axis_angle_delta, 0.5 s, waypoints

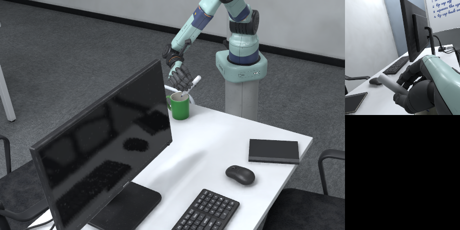R 385 -352 899, 77 44 -45, 62 -66 42, 12, tips 15 33 124, 21 60 126, 5 59 125, -12 58 122, -28 56 109. Camera 1983 -707 1809, -83 14 -54, 21 98 -6

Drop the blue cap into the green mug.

position: 0.8 2.0 2.0; rotation: -0.92 0.39 0.00 18.9; gripper: 0.0; thumb: 0.1 2.3 -0.9; index: -0.1 -1.4 -0.5; middle: 0.0 -0.6 -0.3; ring: 0.0 -0.4 -0.1; little: 0.0 0.0 0.0
